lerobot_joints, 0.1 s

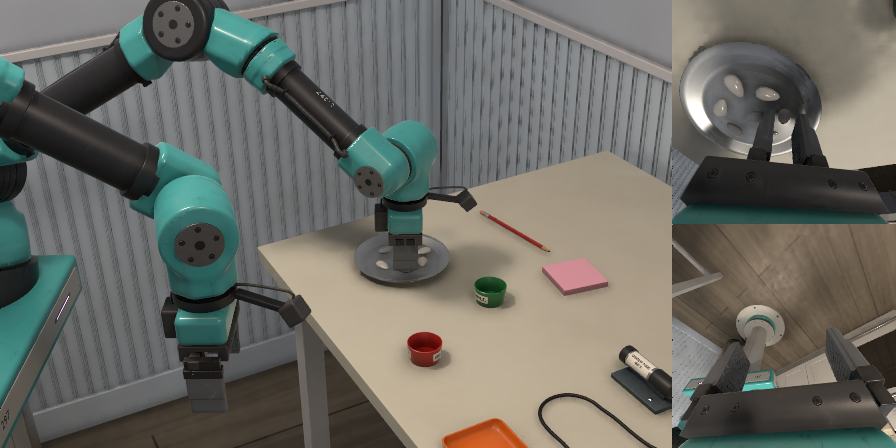R joints 1 17 113 -26 52 15, 523 -364 1031, 0 0 -100, 0 -100 0, 94. L joints -14 56 77 -24 55 29, 743 112 882, -1 0 -100, -1 -100 0, 24. Camera 727 -1210 1701, -6 87 -49, 100 4 -5
{"right_j1.pos": 1.1, "right_j2.pos": 16.9, "right_j3.pos": 113.4, "right_j4.pos": -25.7, "right_j5.pos": 52.2, "right_j6.pos": 15.2, "right_grip.pos": 100, "left_j1.pos": -14.0, "left_j2.pos": 56.3, "left_j3.pos": 76.7, "left_j4.pos": -24.1, "left_j5.pos": 55.0, "left_j6.pos": 29.0, "left_grip.pos": 25}

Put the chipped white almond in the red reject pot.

{"right_j1.pos": 1.1, "right_j2.pos": 16.9, "right_j3.pos": 113.4, "right_j4.pos": -25.7, "right_j5.pos": 52.2, "right_j6.pos": 15.2, "right_grip.pos": 100, "left_j1.pos": -13.7, "left_j2.pos": 57.0, "left_j3.pos": 77.0, "left_j4.pos": -24.6, "left_j5.pos": 53.9, "left_j6.pos": 29.3, "left_grip.pos": 25}
